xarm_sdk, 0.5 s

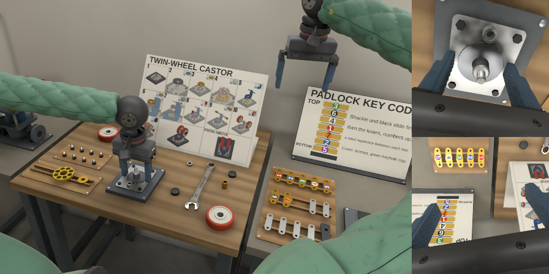R 749 -458 321, 0 0 -100, 0 100 0, 110. L 670 -30 32, 0 0 -100, 23 97 0, 64. Base. Camera -45 -251 665, 83 3 -56, 8 -100 6
right.set_servo_cartesian([748.8, -458.1, 321.1, 180.0, -0.1, 180.0])
right.set_gripper_position(850)
left.set_servo_cartesian([669.8, -29.7, 32.0, -180.0, 0.1, 167.0])
left.set_gripper_position(494)
base.move(0.0, 0.0, 0.0)

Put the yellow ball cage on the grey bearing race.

right.set_servo_cartesian([748.3, -458.2, 321.4, 180.0, -0.1, 180.0])
left.set_servo_cartesian([667.9, 13.3, 99.1, -179.9, 0.1, 167.0])
base.move(0.0, 0.1, 0.0)
